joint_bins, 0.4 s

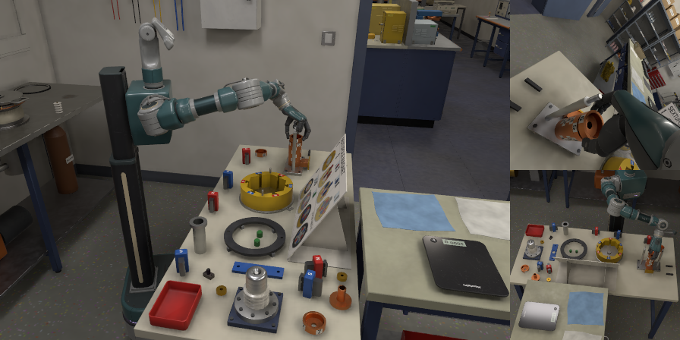R joints 106 10 -110 80 71 -85 88, 629 16 946, -7 -17 -98, 94 -35 0, 51, tips 15 13 124, 24 78 126, 6 79 126, -10 42 56, -22 42 51. Torso joints 621. Base. Camera 220 -1532 1601, 13 88 -46, 99 -15 0

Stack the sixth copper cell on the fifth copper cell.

127 128 128 129 127 129 129 97 127 120 130 128 132 128 128 132 129 128 128 128 128 128 128 128 128 128 128
